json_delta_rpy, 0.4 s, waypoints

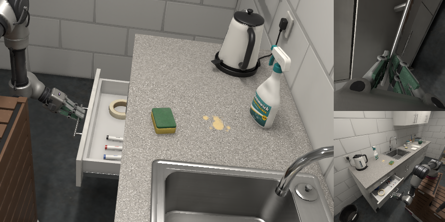R 533 425 37, 85 -1 -52, -52 0 -85, 11. Camera 735 -918 1186, 9 78 -62, 99 0 14

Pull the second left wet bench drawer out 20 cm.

{"arm": {"position": {"x": -6.1, "y": 0.1, "z": 0.3}, "rotation": {"roll": 0.0, "pitch": 0.1, "yaw": 0.1}, "grip": 0.00}}
